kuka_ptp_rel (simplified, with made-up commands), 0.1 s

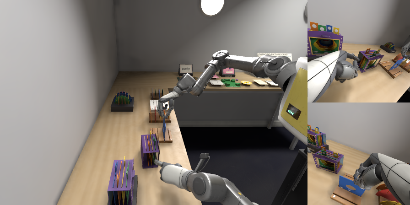R joints 38 81 -61 122 35 -35 82, 607 -309 983, 8 34 -94, 100 1 9, 0, tips 17 42 134, 25 56 135, 6 56 134, -11 43 68. L joints 43 47 -70 109 28 -24 96, 605 4 926, -14 -75 -64, -98 19 0, 0, tips 27 -85 102, 31 -119 131, 6 -43 70, -10 -40 64. Torso joints 783. Base. Camera 712 522 1496, -4 -89 -46, -100 4 2

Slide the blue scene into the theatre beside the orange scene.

R: PTP_REL {A1 0.63, A2 0.44, A3 0.03, A4 0.40, A5 0.88, A6 -0.27, A7 -0.22}
